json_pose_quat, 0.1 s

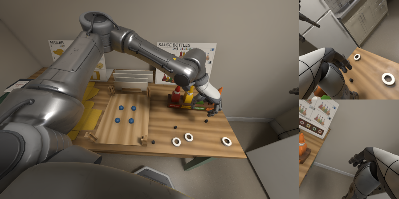R 538 -440 247, 0 0 -100, 100 0 0, 104, tips 9 -10 133, 25 112 135, 6 113 135, -11 113 131. L 466 -114 146, 0 1 -100, 9 100 1, 59, tips 12 -13 134, 26 -89 136, 7 -89 136, -11 -43 71. Base. Camera 129 23 530, 62 22 -75, 33 -94 0
{"right": {"position": [0.538, -0.440, 0.247], "rotation": [0.001, -0.707, -0.707, 0.000], "gripper": 0.104, "thumb": [0.009, -0.010, 0.133], "index": [0.025, 0.112, 0.135], "middle": [0.006, 0.113, 0.135], "ring": [-0.011, 0.113, 0.131]}, "left": {"position": [0.466, -0.114, 0.146], "rotation": [0.002, 0.043, 0.999, 0.005], "gripper": 0.059, "thumb": [0.012, -0.013, 0.134], "index": [0.026, -0.089, 0.136], "middle": [0.007, -0.089, 0.136], "ring": [-0.011, -0.043, 0.071]}, "base": [0.000, 0.000, 0.000]}

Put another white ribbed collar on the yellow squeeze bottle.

{"right": {"position": [0.538, -0.439, 0.247], "middle": [0.007, 0.113, 0.135]}, "left": {"position": [0.423, -0.108, 0.121], "rotation": [-0.002, -0.032, 0.999, 0.002], "thumb": [0.013, -0.013, 0.134], "middle": [0.007, -0.089, 0.135], "ring": [-0.011, -0.044, 0.071]}}
